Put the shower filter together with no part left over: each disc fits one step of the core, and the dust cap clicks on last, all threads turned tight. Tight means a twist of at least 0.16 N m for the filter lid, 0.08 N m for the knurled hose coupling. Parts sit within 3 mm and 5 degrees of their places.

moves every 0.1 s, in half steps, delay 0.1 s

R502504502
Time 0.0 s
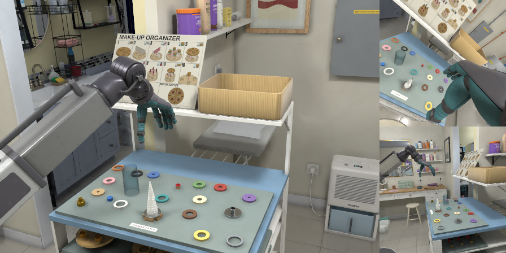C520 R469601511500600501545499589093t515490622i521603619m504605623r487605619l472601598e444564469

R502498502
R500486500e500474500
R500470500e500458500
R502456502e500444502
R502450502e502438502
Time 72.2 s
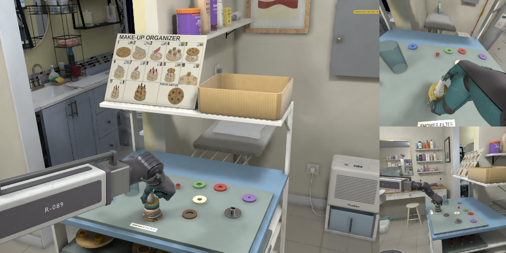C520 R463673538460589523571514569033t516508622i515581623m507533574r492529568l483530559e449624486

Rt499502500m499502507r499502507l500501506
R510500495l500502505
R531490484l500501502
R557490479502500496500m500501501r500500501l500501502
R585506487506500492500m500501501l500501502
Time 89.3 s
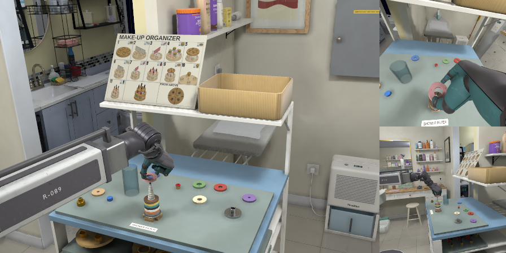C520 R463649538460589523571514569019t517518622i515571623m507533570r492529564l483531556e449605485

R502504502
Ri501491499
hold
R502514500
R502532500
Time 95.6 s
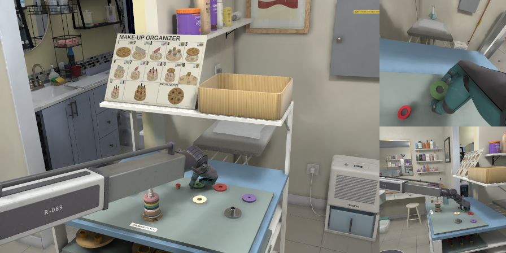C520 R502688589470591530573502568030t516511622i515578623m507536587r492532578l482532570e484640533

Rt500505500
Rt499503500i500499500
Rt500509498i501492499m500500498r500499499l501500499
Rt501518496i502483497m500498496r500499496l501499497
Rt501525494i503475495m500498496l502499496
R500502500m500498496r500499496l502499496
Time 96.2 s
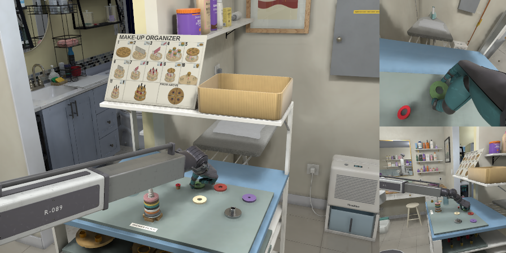C520 R502688589470591530573502568025t516515622i516575623m507536585r492531577l482532569e484640533

R500498500t501524494i503475495m500498496r500499496l502500496
R500498500t500521495i502477495m500498496r500499496l501499496
R500496502t501522494m500499496r500499496l501499496
R500490500t502523493m500499496r500499496l501499496
R498482498t503521495i501484497m500499496r500499496
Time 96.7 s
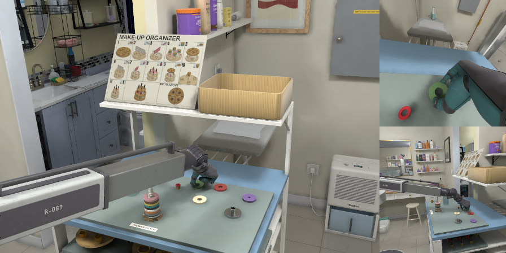C520 R502687589470591529573503568018t515518622i516570623m507532579r492529571l484530562e484639533

R491470490t503513497i500492499m500499496r500499496l500500498
R483458477t503510498i500494499m500499496r500499496
R467450458500500502500m500500497r500500496l500501499
R455446443498498504500t501509498m500500497
R448448433496498506500t500510498i501491499m500501498l500501499
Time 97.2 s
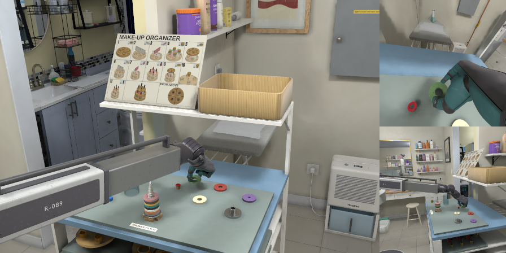C520 R498677584469590530573503568018t516518622i515571623m507531573r492528566l483530558e480630528

R446452431t501513497i502488498m500501498r499500497
R444454429496500506500t501515497i502485498
R444454429496498506500t502518496i502483497
R446454429496498506500t502520495i502481496
R446454429t502523493i502479495
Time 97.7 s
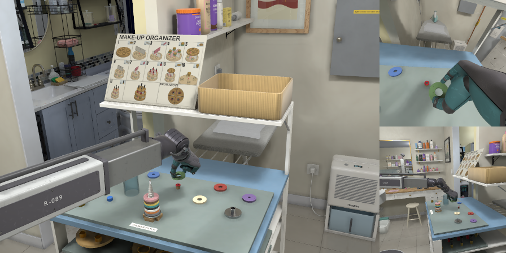C520 R483663565465590527573507568018t516518622i516571623m507532570r492528564l483531556e467617510

R444456429496498504500
R444456429496498506500t503528492i503476494
R446458429496498506500
R450464435496498504500
R463490452496498504500
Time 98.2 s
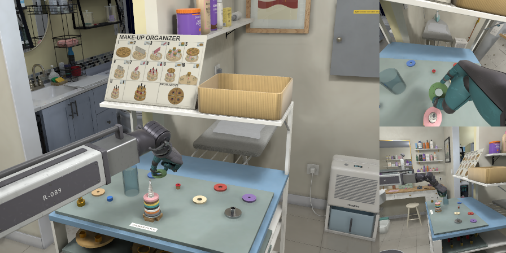C520 R468650545462589525572512569018t515518622i516570623m507532570r492528564l483531556e454606492

R478514471
R491518488t503524493i501481496
Rt503517496i500488498m500500499l501500500
Rt503514497i500491499
hold
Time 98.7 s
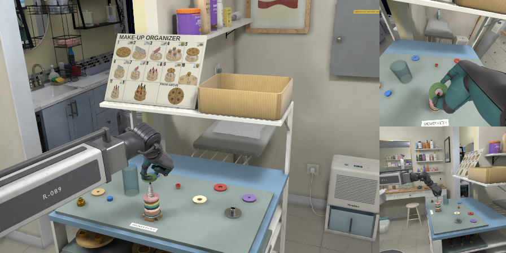C520 R462649538460589523571514569018t516518622i515570623m507532570r492528564l483531556e449605485

R502506500t501513497i501489498l501500501
R502526500i502487498
R502546500
R502558500
R502558502
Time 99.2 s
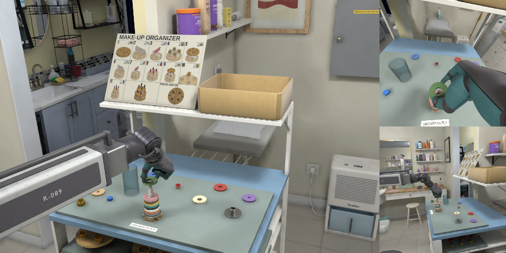C520 R462654538460589523571514569018t517519622i515571623m507532569r492528564l483531556e449609485

R502546502
R502534500i501488498m500500501r500501499
R502526500
R500524500
hold
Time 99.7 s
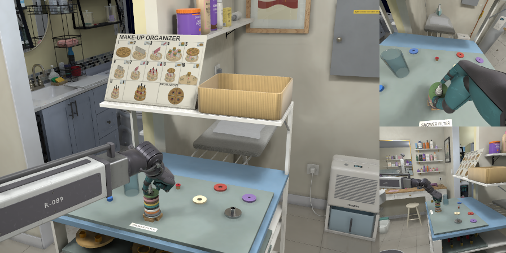C520 R463665538460589523571514569018t516518622i515571623m507532570r492529564l483531556e449618485

R502506502
R502504502
hold
Rt500510498i501492499l500500501
Rt500503500i500497500r500500499l500500501
Rt500499500i500501500r500500499l501500500
Rr499500500l501500500
Rt500499500i500501500r499500500
Rt500498500i500501500r500501500
Rt500496500i500503500r501500500
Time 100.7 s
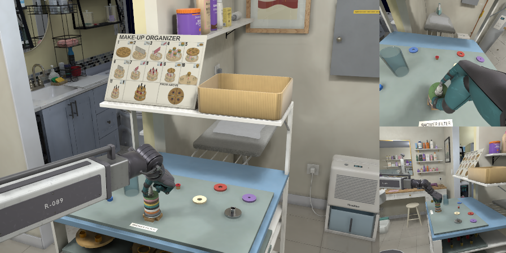C520 R463666538460589523571514569020t517517622i515572623m507532570r492529564l483531556e449619485

Rt499493500i500508500m500500504r500500503l500500504
Rt499491500i500511500m500501507r500499506l500500508
Ri500510500m500502509r499501510l500500506
Rt499498500m500503509l500501509
Rm499503509r499502505
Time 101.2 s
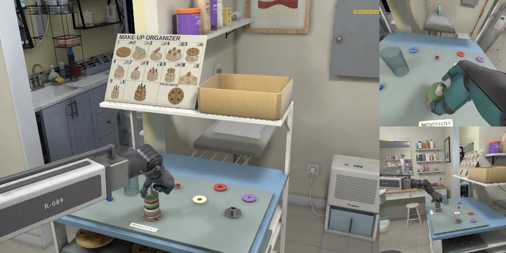C520 R463666538460589523571514569035t516508622i515583623m507533577r492529571l483530562e449619485

R504502500m499502507r500501503l500501503
R522494493r500501502l500501502
R543488489502500500500l500501502
R567500508504500496500l500501503
R580516531504500494500
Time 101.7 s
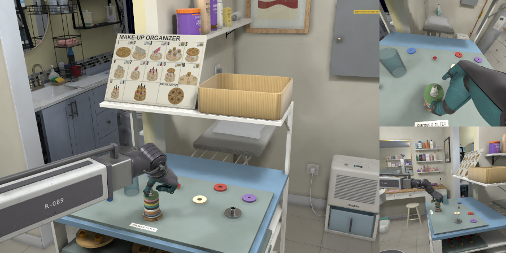C520 R467665536460589524571513569037t515508622i515586623m506536586r492531577l482532568e453618484

R583530547504500494500
R579536553504500494500
R576538558504500494500
R574540558504502494500
R571542556504502492500
